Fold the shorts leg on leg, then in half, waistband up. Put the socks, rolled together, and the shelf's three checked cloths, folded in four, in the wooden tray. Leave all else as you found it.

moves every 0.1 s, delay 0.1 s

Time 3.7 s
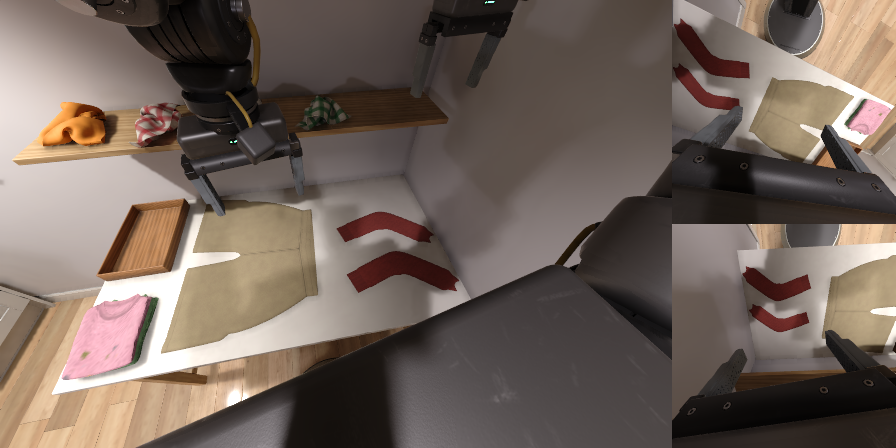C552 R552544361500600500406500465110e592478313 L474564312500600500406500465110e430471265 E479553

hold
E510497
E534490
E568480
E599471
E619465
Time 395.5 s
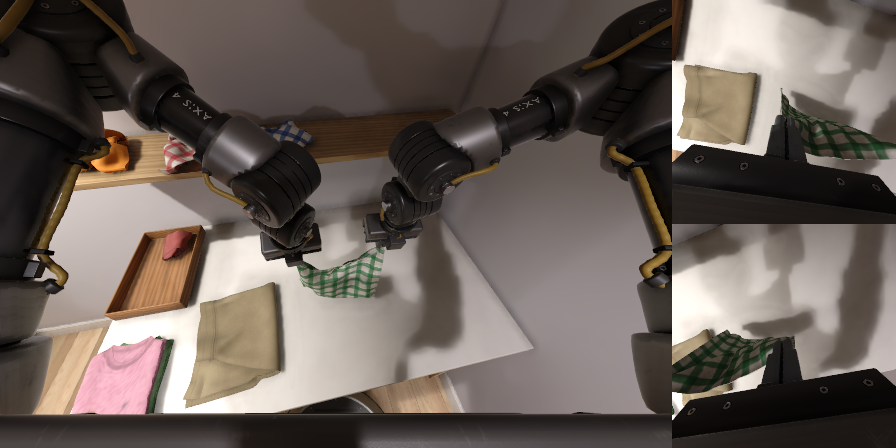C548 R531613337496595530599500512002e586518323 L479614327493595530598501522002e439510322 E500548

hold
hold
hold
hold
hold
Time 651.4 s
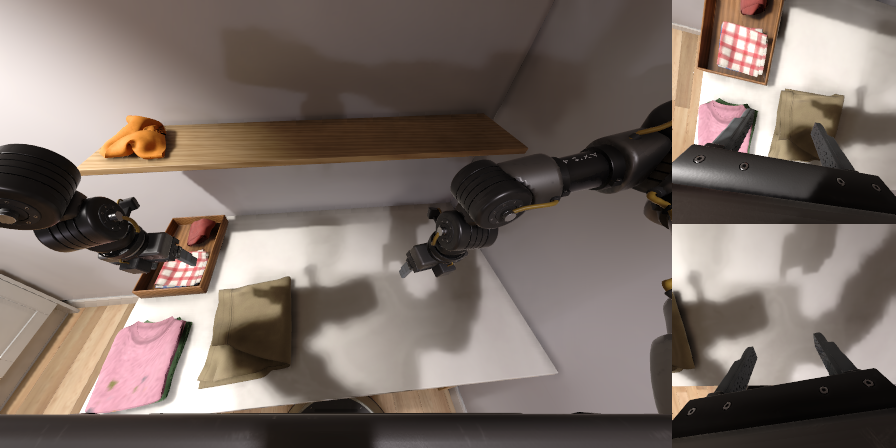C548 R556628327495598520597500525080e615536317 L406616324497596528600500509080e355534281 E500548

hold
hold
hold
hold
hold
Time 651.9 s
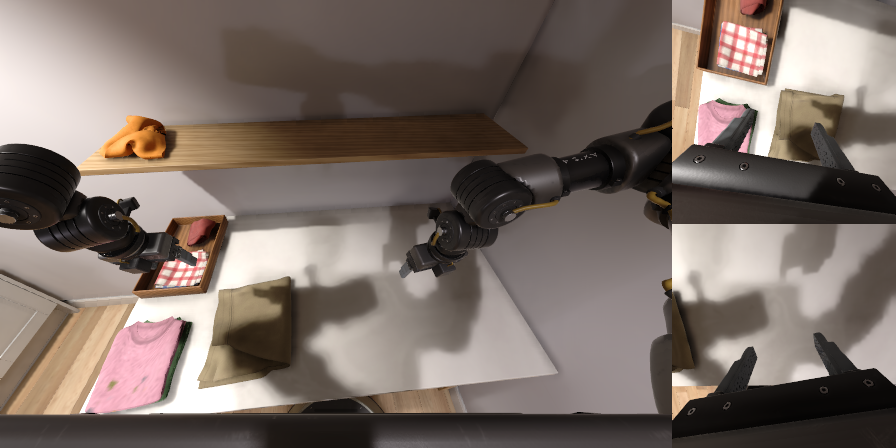C548 R556628327495598520597500525080e615536317 L406616324497596528600500509080e355534281 E500548

hold
hold
hold
hold
hold
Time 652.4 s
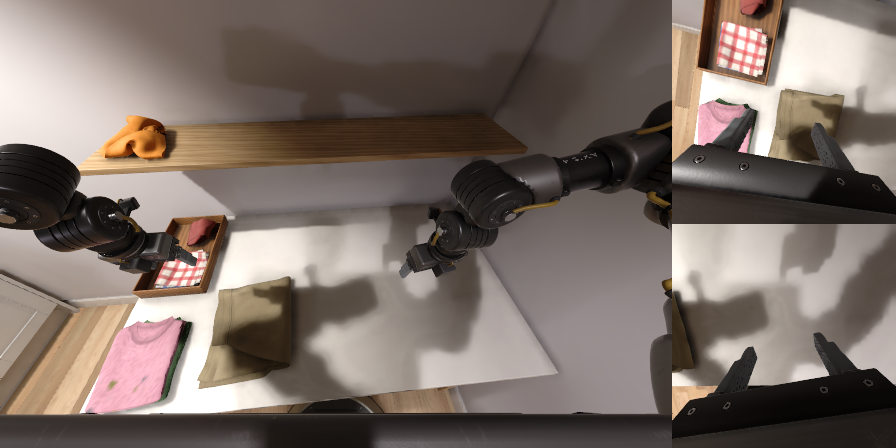C548 R556628327495598520597500525080e615536317 L406616324497596528600500509080e355534280 E500548

done
